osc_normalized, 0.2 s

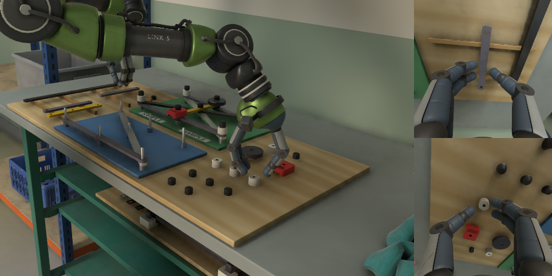R 485 -455 50, 0 0 -100, -44 90 0, 27, tips 0 -23 146, 12 21 147, -12 22 147. L 609 205 64, 0 1 -100, 1 100 1, 21, tips 0 20 146, 12 -18 146, -12 -18 147. Base. Camera -155 -964 429, 65 66 -37, 72 -69 4

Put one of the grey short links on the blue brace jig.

[0.000, -0.003, -0.066, 0.000, 0.000, 0.000, 0.57, 0.000, 0.000, 0.000, 0.000, 0.000, 0.000, 0.000, 0.000, 0.000, 0.000, 0.000, 0.000, 0.000, 0.000, 0.000, 0.67, 0.000, 0.000, 0.000, 0.000, 0.000, 0.000, 0.000, 0.000, 0.000, 0.000, 0.000, 0.000]
